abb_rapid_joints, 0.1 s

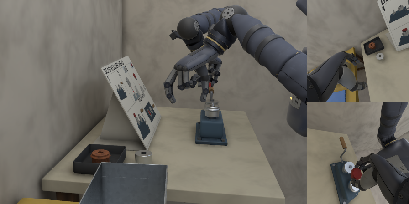R joints 126 8 -114 82 143 -115 -156, 427 -66 994, 0 0 -100, -76 -65 0, 35, tips 15 22 124, 24 71 125, 7 72 125, -10 43 56, -22 42 51. L joints 100 69 -67 118 75 -99 57, 482 329 1022, 0 0 -100, -97 -24 0, 64, tips 15 -7 124, 23 -86 126, 6 -87 126, -10 -41 66, -21 -39 60. Torso joints 539. Camera 465 1237 1215, 11 -97 -22, -99 -12 2
T_ROB_R: MoveAbsJ [126.0,8.0,-113.6,81.6,142.7,-115.0,-156.0], vmax, fine, tool0;
T_ROB_R: g_MoveTo 34.6;
T_ROB_R: Set_thumb [14.8,21.9,124.2];
T_ROB_R: Set_index [23.8,71.1,125.2];
T_ROB_R: Set_middle [6.6,71.7,125.3];
T_ROB_R: Set_ring [-9.9,43.2,55.5];
T_ROB_R: Set_little [-21.7,41.6,50.7];
T_ROB_L: MoveAbsJ [100.1,69.4,-66.7,117.7,75.4,-99.1,56.8], vmax, fine, tool0;
T_ROB_L: g_MoveTo 64.4;
T_ROB_L: Set_thumb [15.2,-7.0,124.3];
T_ROB_L: Set_index [23.4,-86.2,125.6];
T_ROB_L: Set_middle [6.4,-86.7,125.6];
T_ROB_L: Set_ring [-10.0,-40.5,65.9];
T_ROB_L: Set_little [-21.3,-38.5,59.5];
Set_torso [539.5];

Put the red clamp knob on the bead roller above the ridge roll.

T_ROB_R: MoveAbsJ [127.3,3.0,-110.5,84.8,139.1,-114.7,-164.3], vmax, fine, tool0;
T_ROB_R: g_MoveTo 19.1;
T_ROB_R: Set_thumb [16.1,44.2,118.1];
T_ROB_R: Set_index [22.8,61.2,122.7];
T_ROB_R: Set_middle [5.9,60.1,121.7];
T_ROB_R: Set_ring [-10.3,42.6,55.6];
T_ROB_R: Set_little [-21.2,41.2,51.2];
T_ROB_L: MoveAbsJ [100.1,69.3,-66.7,117.7,75.4,-99.1,56.8], vmax, fine, tool0;
T_ROB_L: g_MoveTo 64.1;
T_ROB_L: Set_thumb [15.2,-7.3,124.3];
T_ROB_L: Set_index [23.9,-86.3,125.6];
T_ROB_L: Set_middle [6.3,-86.8,125.6];
T_ROB_L: Set_ring [-10.0,-40.5,65.8];
T_ROB_L: Set_little [-20.9,-38.6,58.8];
